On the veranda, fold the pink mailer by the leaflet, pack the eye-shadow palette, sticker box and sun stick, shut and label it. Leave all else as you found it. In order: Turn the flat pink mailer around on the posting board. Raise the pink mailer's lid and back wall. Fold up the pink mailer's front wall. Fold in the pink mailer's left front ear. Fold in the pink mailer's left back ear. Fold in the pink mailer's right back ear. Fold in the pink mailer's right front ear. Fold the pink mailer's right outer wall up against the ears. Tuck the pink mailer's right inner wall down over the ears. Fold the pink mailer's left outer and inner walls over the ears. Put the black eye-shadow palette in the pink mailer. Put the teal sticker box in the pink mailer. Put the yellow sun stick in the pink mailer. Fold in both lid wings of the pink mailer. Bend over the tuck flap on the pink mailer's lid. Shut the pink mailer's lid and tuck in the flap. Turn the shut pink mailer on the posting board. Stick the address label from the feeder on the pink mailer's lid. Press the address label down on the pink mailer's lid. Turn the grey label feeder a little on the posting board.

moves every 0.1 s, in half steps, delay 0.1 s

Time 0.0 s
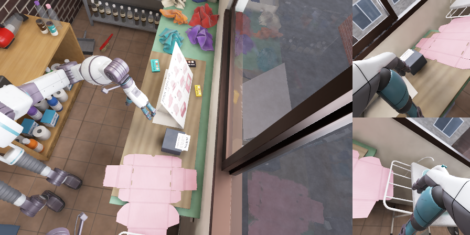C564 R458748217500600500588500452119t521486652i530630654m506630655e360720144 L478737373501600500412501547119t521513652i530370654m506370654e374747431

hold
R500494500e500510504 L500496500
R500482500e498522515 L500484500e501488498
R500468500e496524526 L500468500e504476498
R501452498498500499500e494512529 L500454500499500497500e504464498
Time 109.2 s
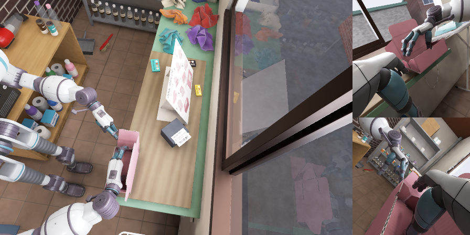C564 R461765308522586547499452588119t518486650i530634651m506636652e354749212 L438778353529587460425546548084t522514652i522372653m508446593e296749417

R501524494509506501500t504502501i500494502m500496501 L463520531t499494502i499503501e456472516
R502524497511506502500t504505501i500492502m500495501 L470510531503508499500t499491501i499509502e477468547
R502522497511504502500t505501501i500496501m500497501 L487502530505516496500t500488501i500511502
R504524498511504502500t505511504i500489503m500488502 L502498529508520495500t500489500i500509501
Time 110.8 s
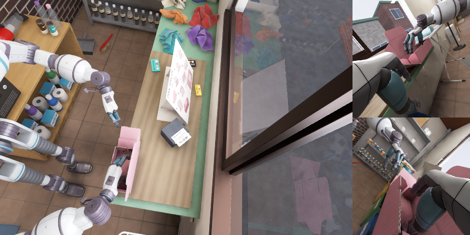C564 R462768302530585543514451586080t516513653i530612655m506615654e345750210 L443774374522590463458543580034t521479653i522405655m508446593e319733453

R502522501501508503500t505496501i500496500m500495500 L536484514508518495500t500498500i500503500
R500522500500508504500t505496501i500496500m500495500 L536486514508518495500t500501500i500499500m500500501
R500522500500508504500t505496501i500496500m500495500 L535486511508520495500
R500522500501508503500t505496501i500496500m500495500 L538486511508520495500
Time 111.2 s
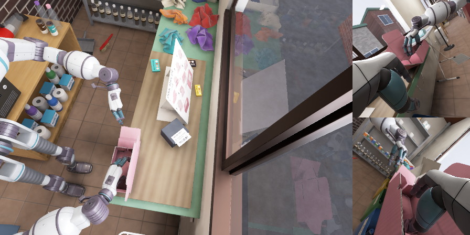C564 R462768301532586539519454587071t516517653i530607655m506609654e343750210 L449771376521591465469540586031t521478653i522407655m508445593e328731456

R500522500501510503500t505496501i500496500m500495500 L538486506506520497500
R501522498500510504500t505496501i500496500m500495500 L537490504509520496500
R500522500498508503500t505496501i500495500m500495500 L536490503509520496500
R500520500498508503500t505496501i500495500m500495500 L535490500508518495500
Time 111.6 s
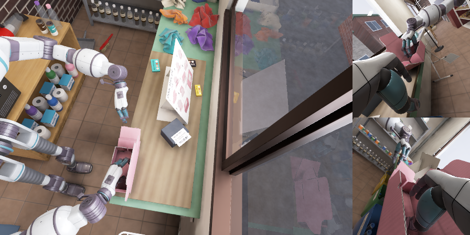C564 R463769300533588534527457586058t516523652i530602655m506602654e342751210 L457768378519593468485535592032t521479653i522406655m509446593e344729458

R500520500498510503500t505497501i500499500m500499500 L536490498508518495500
R500520500498510503500t505502501i500497500m500498500 L534492494508520495500
R500520500498508503500t505504500i500494499m500497499 L534494494508520495500
R500520500498508503500t506507500i500491499m500495499 L529498490508518495500
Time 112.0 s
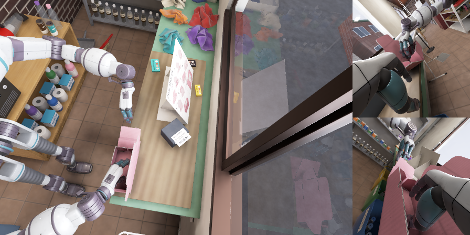C564 R463770299533590528533461586049t516529652i530597655m506599654e340752211 L464766377518594470499531595033t521479653i522406655m509446593e356728458

R500520500498510503500t505505500m500495499 L527500490506516497500
R500518500498510503500t505505500i500494499m500495500 L517500494504512498500
R501516498496508502500i500496500m500496500
R501514498496508502500t503500501i500495500m500496500
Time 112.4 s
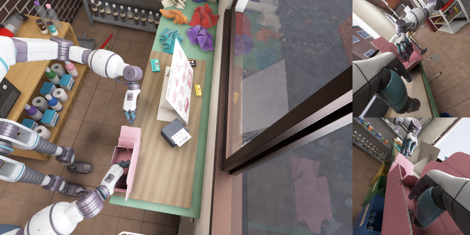C564 R463772298533592523540464585029t520541649i530588653m506593654e339753213 L468766376517594471510527596033t521479653i522406655m509446593e363728456

R498514499496510502500t502497502i500497500m500497500
R499514497496510502500t502499502i500496500m500496500
R501514498496508502500t502500501i500496499m500496499
R501514498496506502500t502500501i500495499m500496499
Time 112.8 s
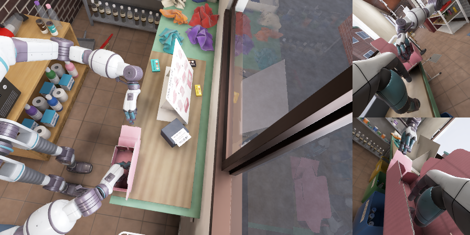C564 R463773297533593518545468583018t521547649i530583654m506588653e338754215 L468765376518594471510527596033t521479653i522406655m509446593e363728456

Ri500496499m500496500
Rt501497502
Rt500483505i500504502m500499502
Rt501480505
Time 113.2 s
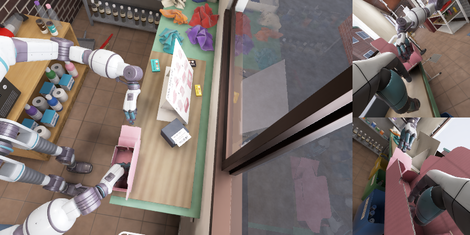C564 R463773297533593516547469582012t521549648i530579653m506584653e338754215 L468765376518594471510527596033t521479653i522406655m509446593e363728456

Rt501476506
Rt501474505 L501504498
Rt501472506
Rt502470505
